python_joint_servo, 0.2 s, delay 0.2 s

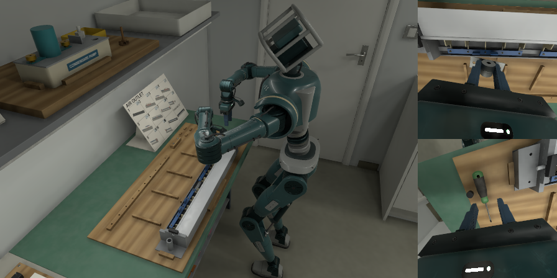R joints 73 31 -81 121 -100 98 -91, 339 -75 944, -4 0 -100, 1 100 0, 44. L joints 89 61 -97 130 84 -85 57, 344 223 948, 0 1 -100, 19 98 1, 27. Torso joints 418. Base. Camera -116 1262 1828, 32 -75 -58, -93 -37 -3
right.servo_j([1.278, 0.539, -1.411, 2.105, -1.745, 1.707, -1.592])
right.gripper.move(0.044)
left.servo_j([1.552, 1.069, -1.690, 2.261, 1.474, -1.480, 1.001])
left.gripper.move(0.027)
torso.move(0.418)
base.move(0.000, 0.000, 0.000)

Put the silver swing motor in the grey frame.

right.servo_j([1.281, 0.652, -1.389, 2.117, -1.717, 1.703, -1.689])
left.servo_j([1.553, 0.673, -1.693, 2.254, 1.481, -1.479, 0.599])
left.gripper.move(0.000)
